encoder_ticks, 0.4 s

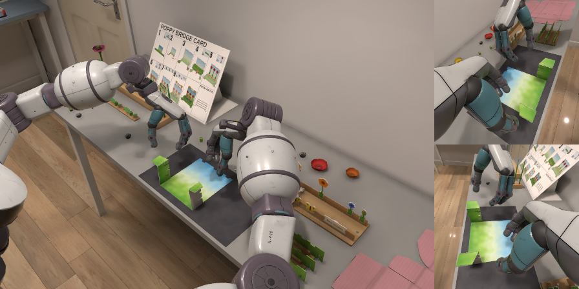R joints 117 12 -71 73 104 -79 -10, 742 188 124, -38 -3 -92, 20 97 -11, 52, tips 21 21 154, 30 95 155, 6 91 155. L joints 93 73 -44 108 102 -77 10, 659 351 129, -30 -24 -92, -86 49 16, 57, tips 21 -15 153, 30 -92 155, 6 -92 155. Torso joints 289. Base. Camera 322 -577 922, 37 67 -64, 85 -52 -4
3384,2180,1237,2883,3232,1146,1934,52,21,21,154,30,95,155,6,91,155,3104,2876,1545,3271,3206,1175,2157,57,21,-15,153,30,-92,155,6,-92,155,289,0,0,2048

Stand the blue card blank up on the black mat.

3380,2142,1246,2788,3323,1046,1844,37,21,28,154,30,86,155,6,86,155,3110,2810,1554,3157,3325,1067,1989,36,21,-27,153,30,-85,155,6,-86,155,289,0,0,2048
